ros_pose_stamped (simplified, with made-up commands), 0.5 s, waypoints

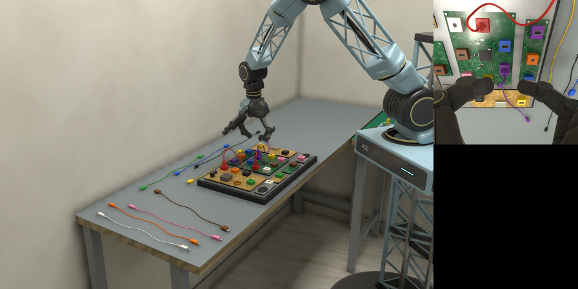R 415 -431 129, -7 -8 -99, 59 -81 2, 33, tips 0 -29 158, 30 125 157, 0 27 160, -30 124 157. Base. Camera 1036 1105 739, -27 -89 -36, -95 30 -3
pose: {position: {x: 0.4154, y: -0.4310, z: 0.1285}, orientation: {x: 0.950, y: 0.309, z: -0.044, w: 0.026}}
gripper: {position: 0.0330}
thumb: {thumb_x: 0.0000, thumb_y: -0.0292, thumb_z: 0.1582}
index: {index_x: 0.0303, index_y: 0.1249, index_z: 0.1567}
middle: {middle_x: 0.0000, middle_y: 0.0271, middle_z: 0.1601}
ring: {ring_x: -0.0303, ring_y: 0.1244, ring_z: 0.1573}
base: {forward: 0.0000, left: 0.0000, turn_left: 0.000}

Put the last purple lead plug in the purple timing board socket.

pose: {position: {x: 0.3859, y: -0.4746, z: 0.1538}, orientation: {x: 0.995, y: 0.092, z: -0.037, w: 0.015}}
gripper: {position: 0.0223}
thumb: {thumb_x: 0.0000, thumb_y: -0.0272, thumb_z: 0.1581}
index: {index_x: 0.0303, index_y: 0.1249, index_z: 0.1564}
middle: {middle_x: 0.0000, middle_y: 0.0253, middle_z: 0.1599}
ring: {ring_x: -0.0303, ring_y: 0.1247, ring_z: 0.1573}
base: {forward: -0.0001, left: 0.0000, turn_left: 0.000}
